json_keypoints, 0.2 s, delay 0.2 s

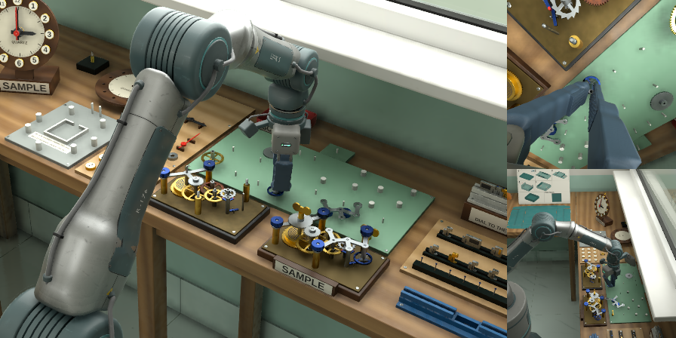R 644 -117 18, 0 0 -100, 95 30 0, 6. Base. Camera -617 -439 934, 79 24 -56, 32 -95 5
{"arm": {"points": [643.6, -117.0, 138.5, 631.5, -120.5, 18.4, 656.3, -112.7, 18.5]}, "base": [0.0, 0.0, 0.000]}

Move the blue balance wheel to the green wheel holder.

{"arm": {"points": [644.0, -116.3, 138.4, 627.9, -121.0, 18.4, 660.5, -110.8, 18.5]}, "base": [0.0, -0.2, 0.000]}
